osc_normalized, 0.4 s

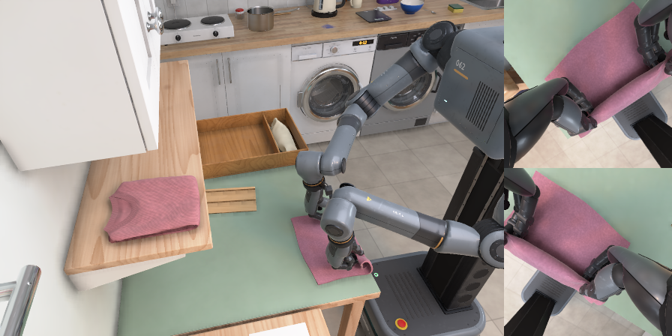R 458 -3 856, -77 2 -64, 64 1 -77, 6, tips 16 34 125, 24 56 125, 6 56 125, -14 42 56. L 453 161 857, -77 -6 -63, -63 -1 78, 6, tips 16 -31 124, 24 -53 125, 6 -53 124, -14 -43 56. Base. Camera 803 715 1699, -10 -76 -64, -98 17 -5

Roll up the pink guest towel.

[0.015, 0.000, -0.014, 0.002, 0.091, -0.001, 1.00, 0.000, 0.000, 0.000, 0.000, 0.000, 0.000, 0.000, 0.000, 0.000, 0.000, 0.000, 0.000, 0.018, 0.001, -0.009, -0.002, 0.091, -0.010, 1.00, 0.000, 0.000, 0.000, 0.000, 0.000, 0.000, 0.000, 0.000, 0.000, 0.000, 0.000, 0.000, 0.000, 0.000, 0.000]
